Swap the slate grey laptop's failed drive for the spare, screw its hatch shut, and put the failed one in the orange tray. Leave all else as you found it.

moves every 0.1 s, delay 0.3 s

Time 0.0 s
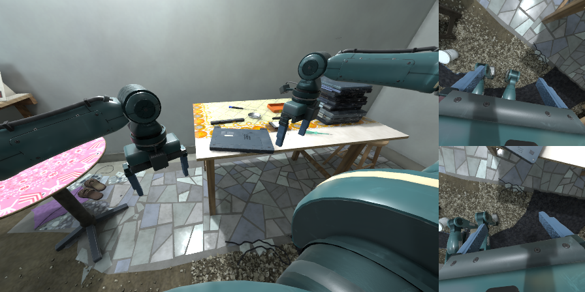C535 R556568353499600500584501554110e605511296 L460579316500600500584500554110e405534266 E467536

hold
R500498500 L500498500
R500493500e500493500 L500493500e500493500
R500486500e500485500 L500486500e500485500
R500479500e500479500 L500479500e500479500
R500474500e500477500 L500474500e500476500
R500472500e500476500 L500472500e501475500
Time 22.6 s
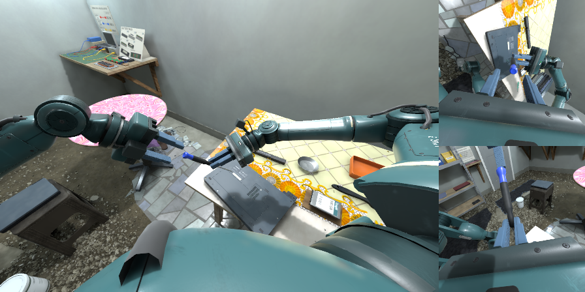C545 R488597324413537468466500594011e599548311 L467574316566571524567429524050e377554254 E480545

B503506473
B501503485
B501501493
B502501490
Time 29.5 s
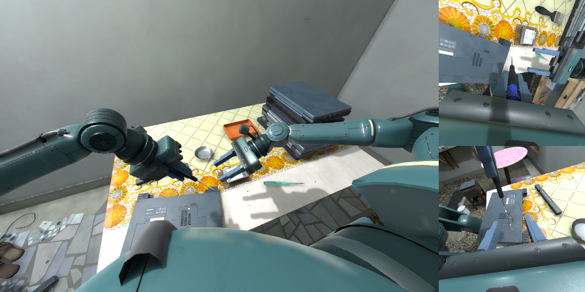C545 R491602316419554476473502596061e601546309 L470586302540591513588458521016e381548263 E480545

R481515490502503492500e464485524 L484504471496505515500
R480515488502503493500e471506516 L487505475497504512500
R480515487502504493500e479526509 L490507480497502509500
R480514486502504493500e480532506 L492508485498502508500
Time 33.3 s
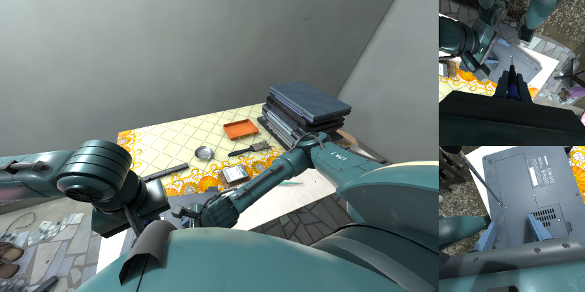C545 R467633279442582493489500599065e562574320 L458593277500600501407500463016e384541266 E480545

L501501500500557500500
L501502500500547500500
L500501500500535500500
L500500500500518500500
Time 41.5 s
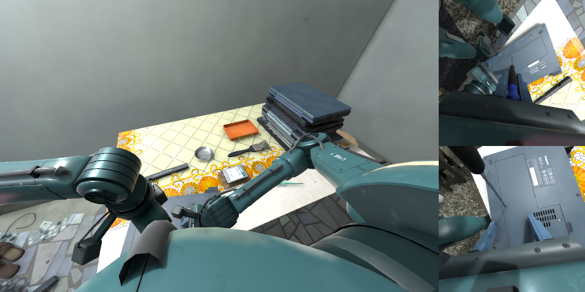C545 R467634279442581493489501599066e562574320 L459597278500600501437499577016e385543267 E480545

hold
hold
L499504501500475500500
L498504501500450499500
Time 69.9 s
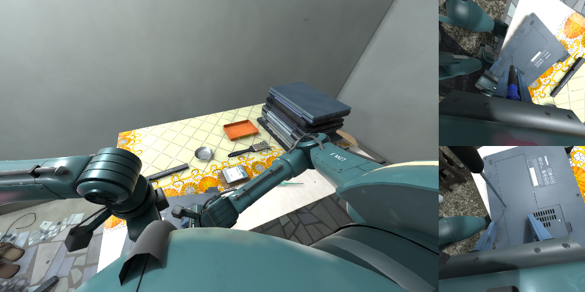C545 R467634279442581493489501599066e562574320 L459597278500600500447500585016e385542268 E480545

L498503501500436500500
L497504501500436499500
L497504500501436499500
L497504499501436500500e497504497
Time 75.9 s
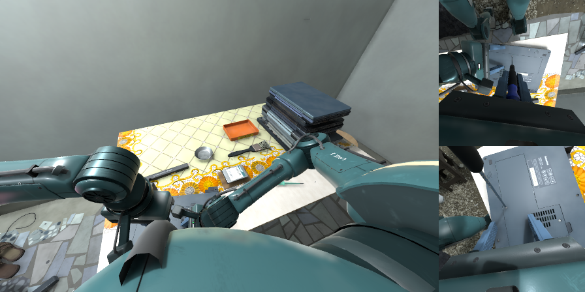C545 R467634279442581493489501599066e562574320 L459597279500600500400500491016e384543267 E480545

L499504498500437500500e500504499
L499504498500437499500
L499504498500437499500
L500504498500437500500
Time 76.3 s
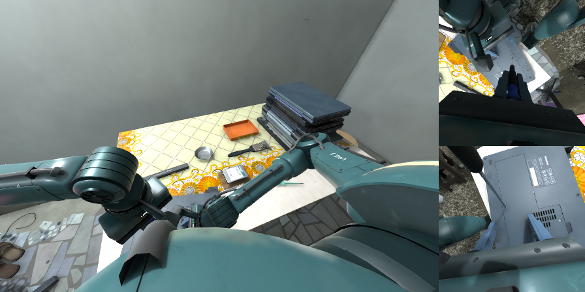C545 R467634279442581493489501599066e562574320 L458597278500600500446500416016e384545266 E480545

L500504498500436500500
L501504498500438500500
L501504499500437499500
L501504499500437499500
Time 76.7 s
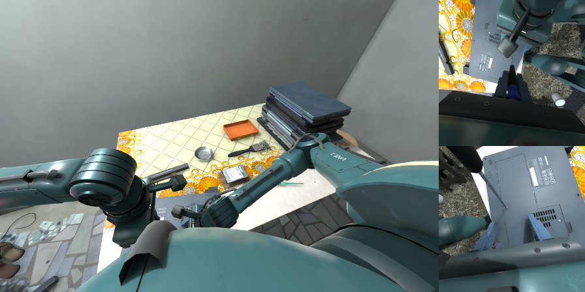C545 R467634279442581493489501599066e562574320 L458597277500600500542501409016e384547266 E480545

L501504500500436499500
L502504500500437500500e501507501
L502504500500436500500e503505502
L501504501500436499500
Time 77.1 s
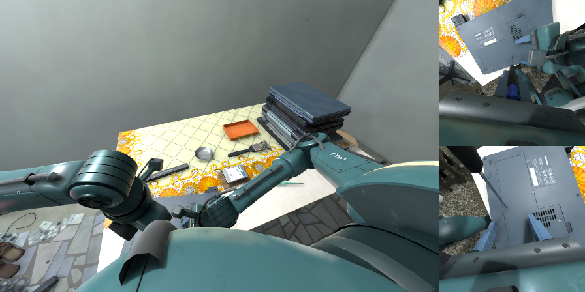C545 R467634279442581493489501599066e562574320 L459597277500600501597500476016e385550266 E480545

L501504501500436499500
L501504501500438499500
L501504501500442499500
L500502501500465499500
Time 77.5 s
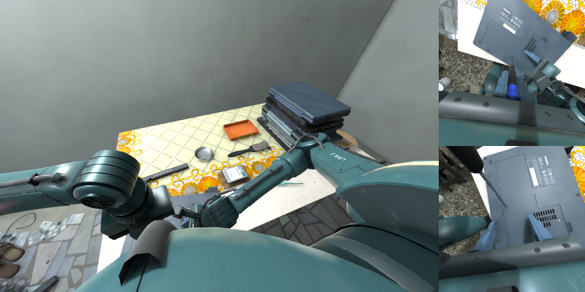C545 R467634279442581493489501599066e562574320 L459597277500600501585500552016e385552266 E480545

L500500500499494500500
L500500499499527500500
L499500499500549500500
L498500499500559500500
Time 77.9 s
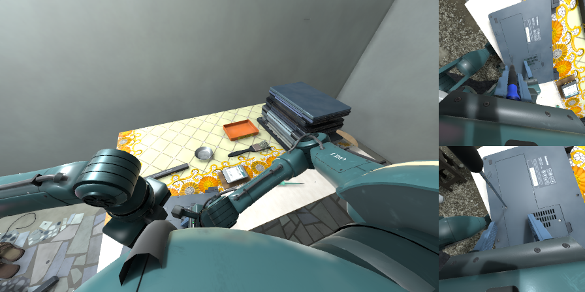C545 R467634279442581493489501599066e562574320 L460597277500600500541500591016e386554266 E480545

L498500500500561500500
L498500500499562500500e499489500
L498500500499561501500
L498500500500561501500
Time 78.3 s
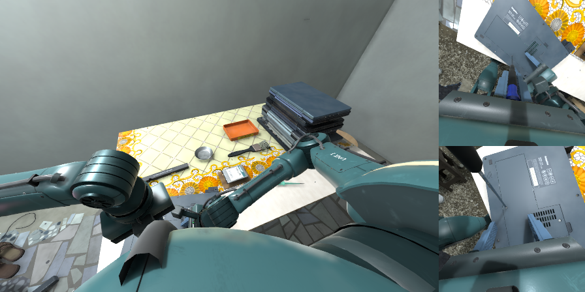C545 R467634279442581493489501599066e562574320 L459597277500600500593500537016e385553266 E480545

L498500500500562500500
L498500501500562500500
L499500501499561500500
L499500502499562501500
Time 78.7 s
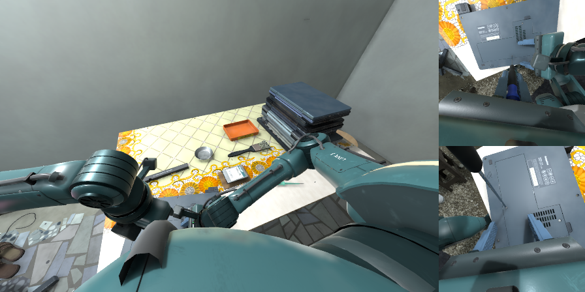C545 R467634279442581493489501599066e562574320 L458597277500600500592501461016e385550266 E480545

L499500502500562500500
L500500502500562500500
L500500502500562500500
L500500502500562500500e500491501
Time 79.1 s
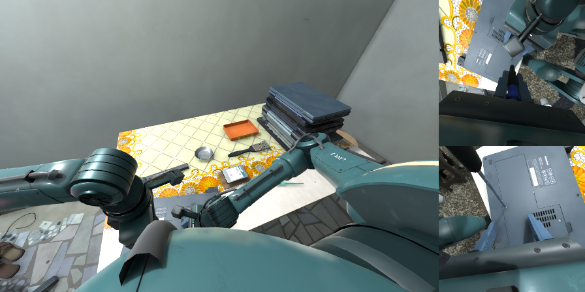C545 R467634279442581493489501599066e562574320 L458597277500600500518500402016e384548266 E480545

L500500502500562500500
L501500502500562500500
L502500501500562501500
L502500500500561501500
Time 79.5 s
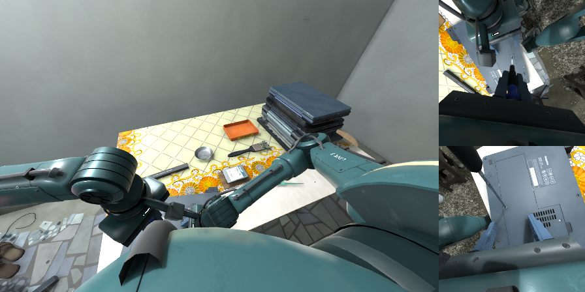C545 R467634279442581493489501599066e562574320 L458597278500600500444500417016e384546266 E480545

L502500500500562500500
L501500500499561500500
L501500500499562500500
L502500500500562500500
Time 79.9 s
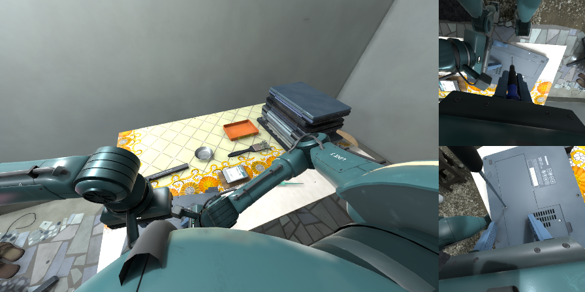C545 R467634279442581493489501599066e562574320 L459597278500600500400500502016e385544267 E480545

L502500499500557500500
L501502499500537500500
L500504500
hold
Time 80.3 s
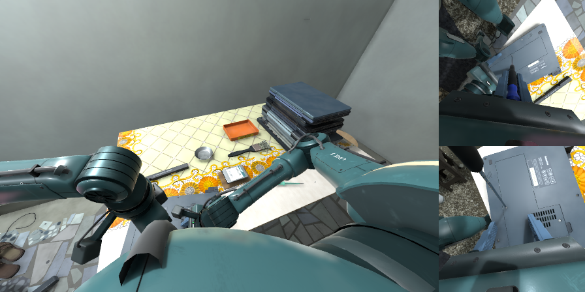C545 R467634279442581493489501599066e562574320 L459597278500600500429500571016e385543267 E480545

hold
hold
L499504500500475500500e498501499
L498504501500450500500e500503499
L498504501500437500500e497504498
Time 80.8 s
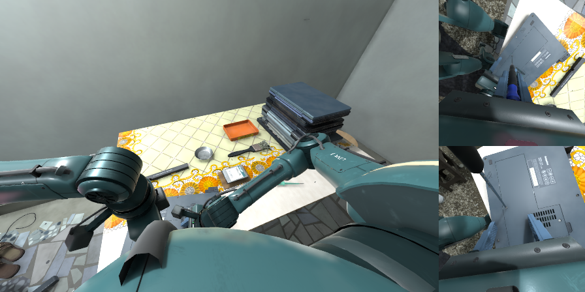C545 R467634279442581493489501599066e562574320 L460597278500600500447500585016e385543268 E480545

L497504501500436499500
L497504500501436500500
L498504500500436500500
L498504500500437500500
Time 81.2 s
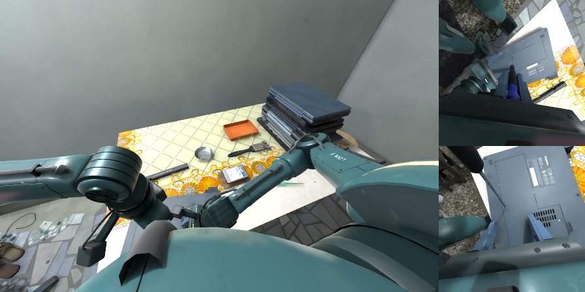C545 R467634279442581493489501599066e562574320 L459597279500600500410500544016e385543267 E480545

L498504499500436500500
L498504498501436500500
L498504498500436500500
L499504498500436499500
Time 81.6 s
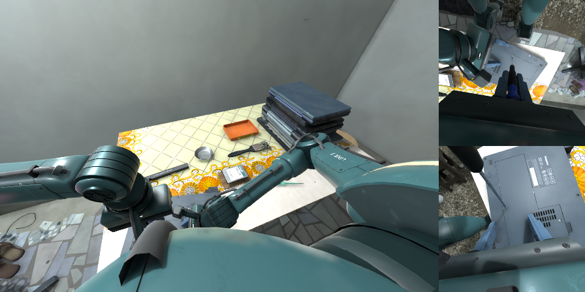C545 R467634279442581493489501599066e562574320 L458597279500600500414500448016e384546266 E480545

L499504498500436499500
L500504498500436500500e501505500
L500504499500436499500
L501504499500436499500
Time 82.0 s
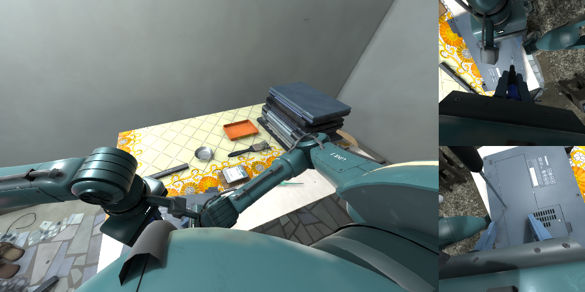C545 R467634279442581493489501599066e562574320 L458597278500600500476500403016e384548266 E480545

L501504499500436499500
L502504499500436499500
L502504499500436499500
L502504500500436499500
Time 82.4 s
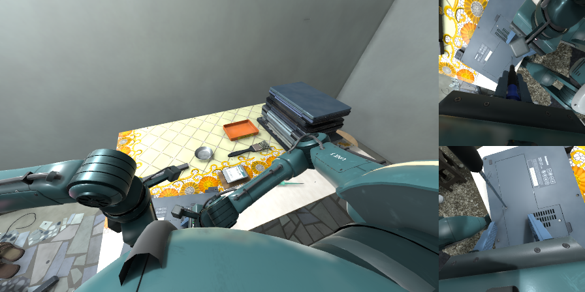C545 R467634279442581493489501599066e562574320 L458597277500600501569501428016e384550266 E480545

L502504500500437499500
L501504501500436499500
L501504501500437499500e499497500
L501504502500436499500e499491501
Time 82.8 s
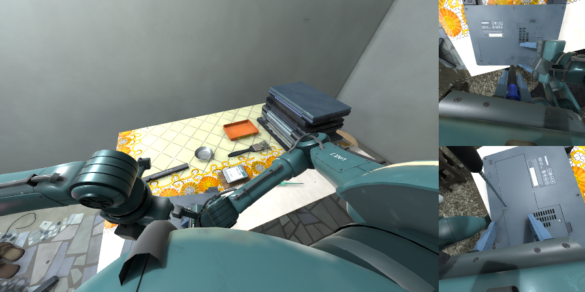C545 R467634279442581493489501599066e562574320 L459597277499600501600501510016e386553266 E480545

L501504502500441499500
L501502501500464500500
L500500500500494500500
L499500499500527500500
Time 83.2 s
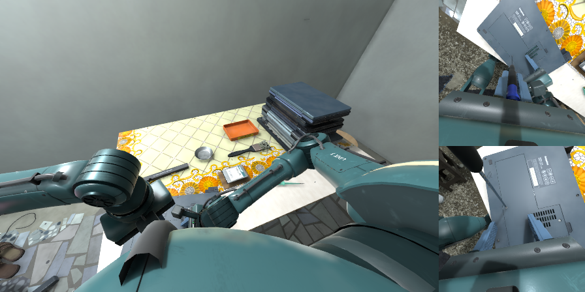C545 R467634279442581493489501599066e562574320 L459597277500600500556500583016e386552267 E480545

L499500499500549500500
L499500499500558500500
L498500499500561500500
L498500499499562500500
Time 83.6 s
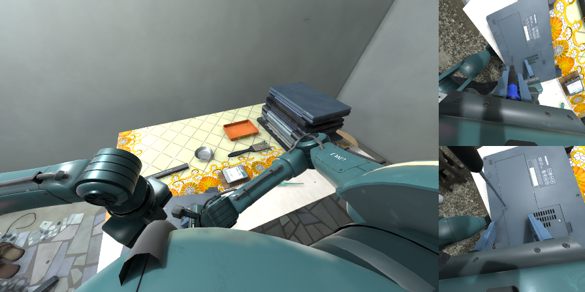C545 R467634279442581493489501599066e562574320 L459597277500600500561500580016e386552267 E480545

L498500500499561501500e499491501
L498500501500561501500
L498500501500562500500
L498500501499562500500
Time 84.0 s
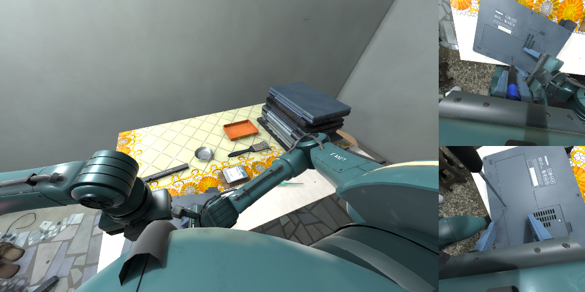C545 R467634279442581493489501599066e562574320 L459597277500600500599500515016e385550266 E480545

L499500501499561500500
L499500501500561500500
L499500502500562500500e499493500
L499500502500561501500
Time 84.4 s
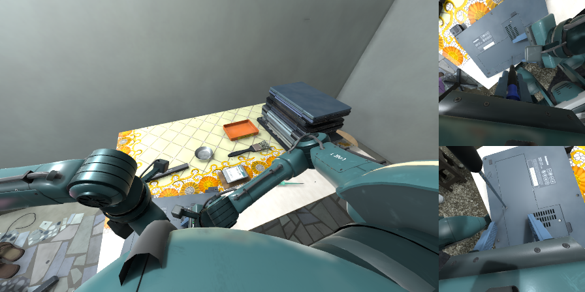C545 R467634279442581493489501599066e562574320 L458597277500600500575500433016e384547266 E480545

L500500502500562500500
L501500501500562500500
L501500502500561500500
L501500502500562501500
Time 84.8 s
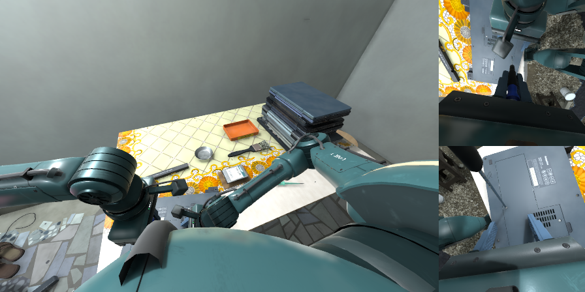C545 R467634279442581493489501599066e562574320 L458597278499600500497500400016e384545266 E480545

L501500501500563500500e501494501
L501500501500562500500
L501500501500561500500
L502500500500562501500
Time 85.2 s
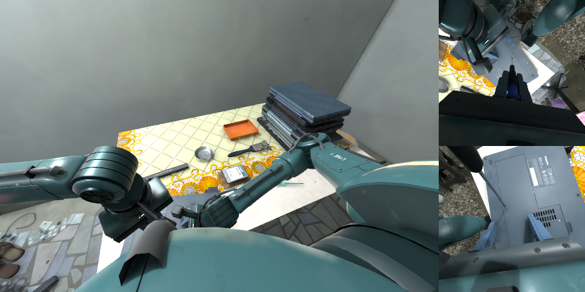C545 R467634279442581493489501599066e562574320 L458597278500600500421500439016e384544266 E480545

L502500499500562501500
L502500499499561500500
L501500499499558500500
L500502500500537500500
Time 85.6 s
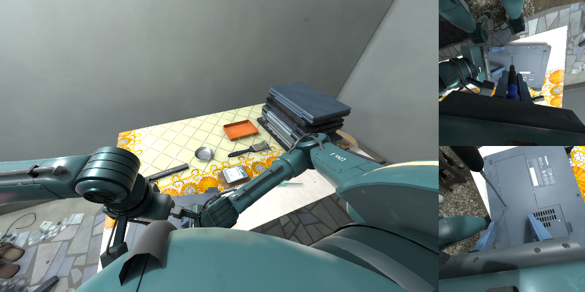C545 R467634279442581493489501599066e562574320 L459597279499600501406499534016e385542267 E480545

L500504500500515500500
hold
hold
hold
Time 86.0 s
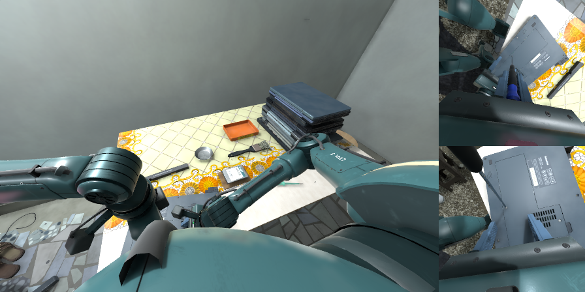C545 R467634279442581493489501599066e562574320 L459597278500600500447500585016e385542268 E480545

L499504501500474500500
L499504501500450499500e498502498
L498504501501438499500
L498504501501436500500
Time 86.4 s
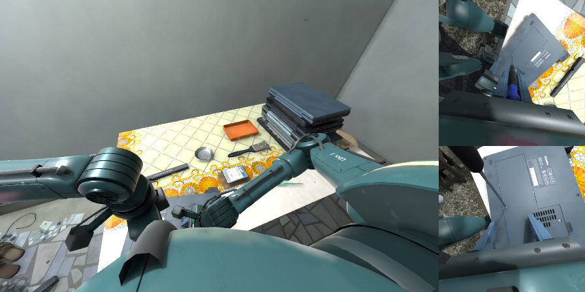C545 R467634279442581493489501599066e562574320 L459597278499600500445500583016e385542268 E480545

L498504500500436500500
L498504500500436499500
L498504499500437499500
L498504499500436500500
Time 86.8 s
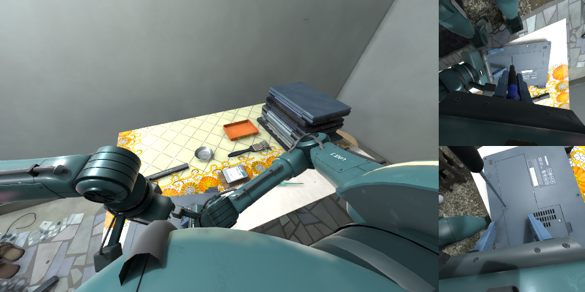C545 R467634279442581493489501599066e562574320 L459597279499600500400499501016e385543267 E480545

L498504499500437500500
L498504499500438500500
L499504498500436500500
L500504498500436500500e501504500
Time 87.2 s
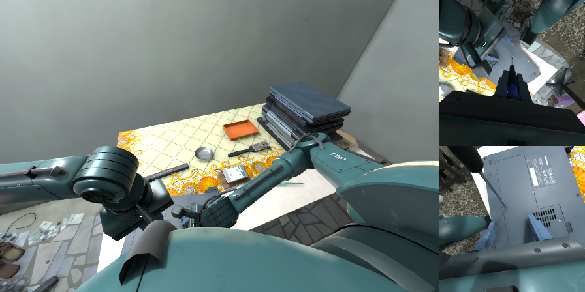C545 R467634279442581493489501599066e562574320 L458597278500600500436500423016e384545266 E480545

L500504498500437500500
L500504498500437499500
L500504498500436499500
L501504499500437500500
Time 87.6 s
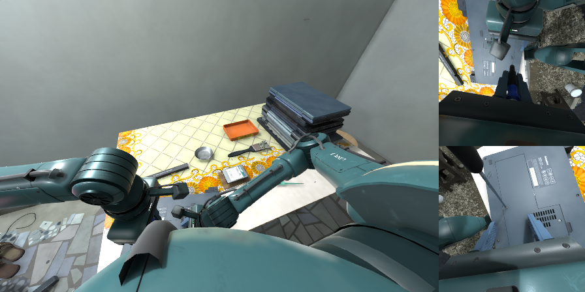C545 R467634279442581493489501599066e562574320 L458597278499600500520500402016e384547266 E480545

L502504499500437500500
L502504500500438500500
L501504500500438499500
L501504500500437499500
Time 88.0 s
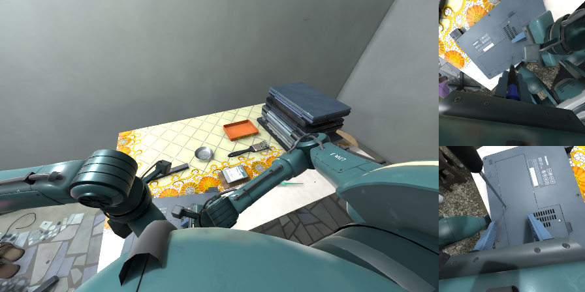C545 R467634279442581493489501599066e562574320 L458597277499600500584501446016e384549266 E480545

L501504501500437499500e501507499
L501504501500437500500e503506501
L501504502500436500500e501508500
L501504501500441500500e502507500
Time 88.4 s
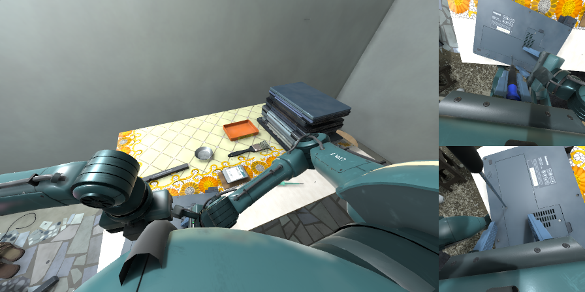C545 R467634279442581493489501599066e562574320 L459597277500600500591500541016e385553266 E480545

L500504501500462499500e501506498
hold
L500504500500497500500
hold
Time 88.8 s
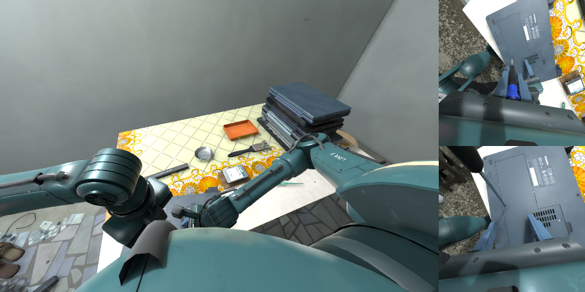C545 R467634279442581493489501599066e562574320 L460597277499600500539500592016e386554267 E480545

hold
L499503500
hold
L499501500
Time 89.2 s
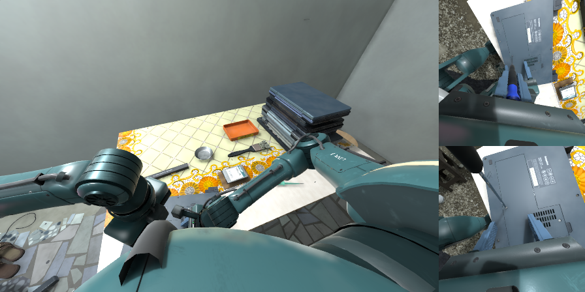C545 R467634279442581493489501599066e562574320 L460597277499600500534500594016e387555267 E480545

L500500501
L500499502
L501499504500501500500
R500501501 L501499505500505500500
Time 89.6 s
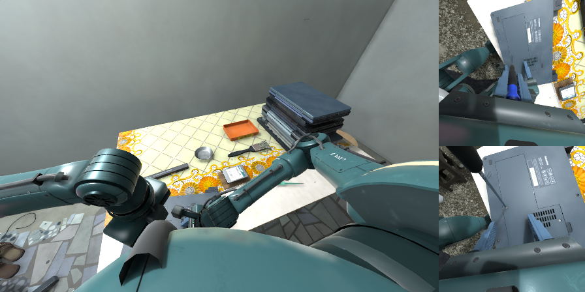C545 R467634279442581493489501599066e562574320 L460597277500600500534500594016e386554266 E480545

R500500501 L501499504500511500500
R500498501 L501498503500527500500
R500496501 L500498501500542500500
R501496504 L500499501500552500500
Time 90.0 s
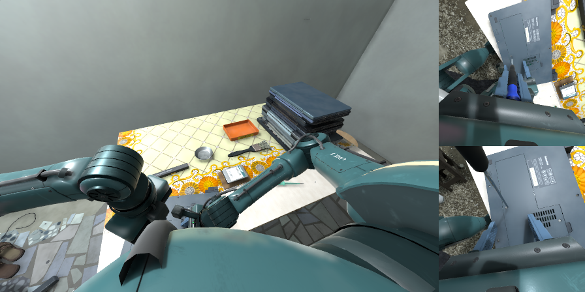C545 R467634279442581493489501599066e562574320 L460597279499600500538500592016e387554267 E480545

R503497508 L500499503499555500500
R505498511 L501499507499558500500
R505499513 L503499511499558500500
R506499514 L503499513500559500500
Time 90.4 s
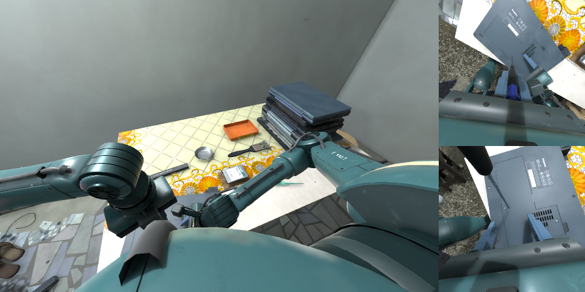C545 R468633281443582494489500599066e563573321 L460596280500600500590500544016e387552268 E480545

R506499514 L504499514500558500500
R506499514 L504499515500558500500e503490506
R506499515 L504499514500558500500e504491506
R506500514 L504498514500558500500
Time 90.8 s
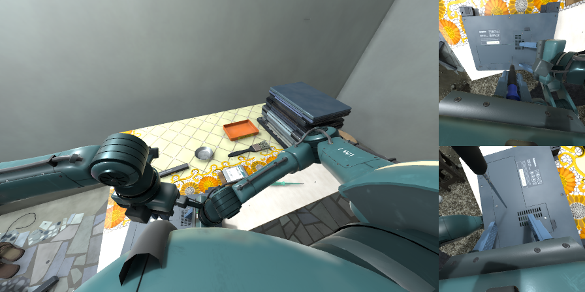C545 R470632285442581494489500599066e566570321 L461596284500600500596500474016e388551269 E480545

R506500514 L504499514500558500500
R506501514 L504499514500557500500
R506501514 L504500514500558500500
R506501514 L506500515500558500500
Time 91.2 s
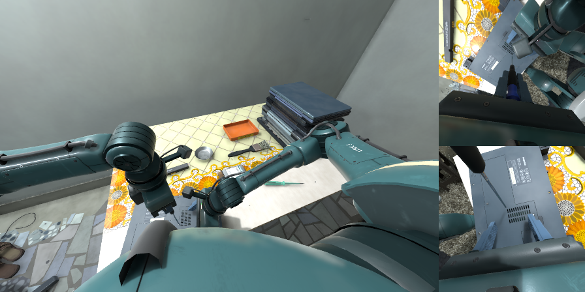C545 R472632292442581494489500599066e571565322 L463595291500600500536500407016e391547272 E480545

R506501514 L506501515500558500500
R506501515e504488502 L506501515500558500500
R506501514 L506500515500559499500
R505501512 L506500515500558499500
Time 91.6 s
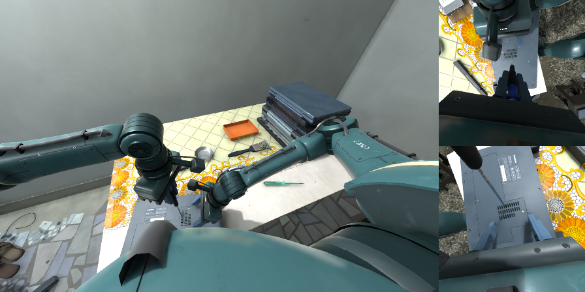C545 R474632297442581494489500599066e573562322 L465595296500600499465499406016e393546274 E480545

R504501509 L506501514500558500500e507494506
R502501506 L505501512501558500500e506493505
R501502502 L505500509500558500500
L503501505500558500500
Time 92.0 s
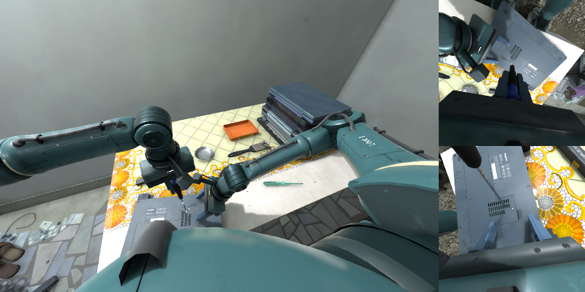C545 R477633303442581494489500599066e575558323 L467596302500600499407500463016e396545277 E480545

R500501500 L502502501500556500500
L501502499500546499500
L501501499500534500500
L501500500500518500500
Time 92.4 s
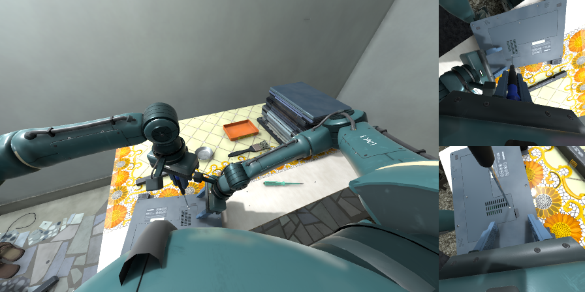C545 R477633304442581494489500599066e576558323 L469596306499600500410500544016e399543279 E480545

hold
L500500500
hold
hold
